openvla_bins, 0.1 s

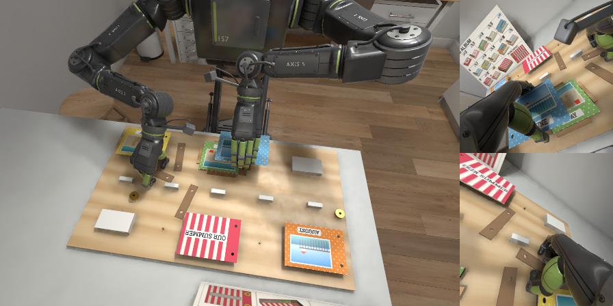R -216 67 699, -1 54 84, -40 77 -50, 21, tips 17 22 106, 17 72 107, 6 44 74, -10 40 66, -21 39 59. L 25 -24 671, -2 51 86, 10 -85 51, 96, tips 10 2 125, 22 -114 120, 3 -112 124, -13 -115 118, -28 -113 96. Base. Camera 636, 2 -54 -84

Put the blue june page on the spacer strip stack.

128 128 128 128 128 128 56 128 128 128 128 128 128 128 128 128 128 128 128 128 128 128 117 129 131 128 128 128 228 128 128 128 128 128 128 128 128 128 128 128 128 128 128 128 128 128 128
